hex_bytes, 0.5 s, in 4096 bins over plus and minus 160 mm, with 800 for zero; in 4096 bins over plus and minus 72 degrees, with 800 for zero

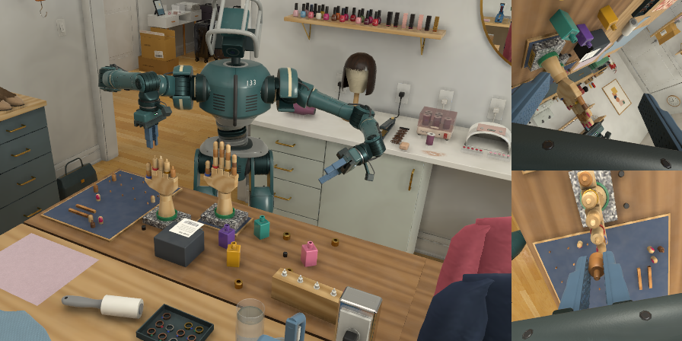R -324 665 1518, 1 100 1, -45 1 -89, 16. L 260 748 1481, -84 38 -40, 3 -70 -72, 100. Base. Camera 960, 1 45 89, 100 -3 0

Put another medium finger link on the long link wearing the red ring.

8628197DC8037FF808FEE80080080080080080017D800800800
